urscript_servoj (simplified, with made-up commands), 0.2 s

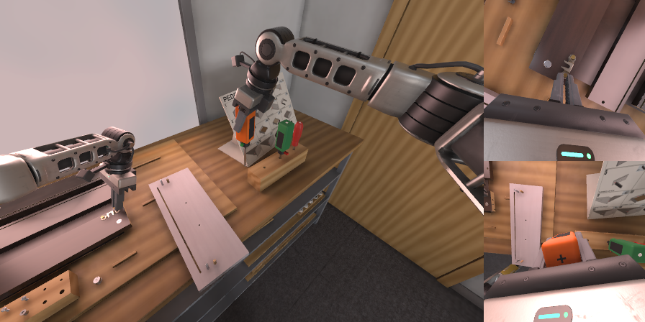R joints 92 22 -81 71 89 -78 -1, 584 -59 274, 23 27 -93, 76 -65 0, 42. L joints 75 33 -94 54 -101 96 -18, 499 337 65, -31 28 -91, 67 75 0, 6. Torso joints 479. Base. Camera 124 -8 540, 75 -8 -66, -10 -99 0
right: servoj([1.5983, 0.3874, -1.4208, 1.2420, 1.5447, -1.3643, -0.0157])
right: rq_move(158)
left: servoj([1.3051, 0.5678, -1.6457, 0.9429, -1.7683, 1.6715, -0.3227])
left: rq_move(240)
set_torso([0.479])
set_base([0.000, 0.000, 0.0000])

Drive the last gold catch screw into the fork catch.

right: servoj([1.5998, 0.3884, -1.4201, 1.2441, 1.5452, -1.3658, -0.0143])
right: rq_move(181)
left: servoj([1.3002, 0.5632, -1.6470, 0.9344, -1.7699, 1.6651, -0.3255])
left: rq_move(255)
set_base([0.000, 0.000, 0.0002])
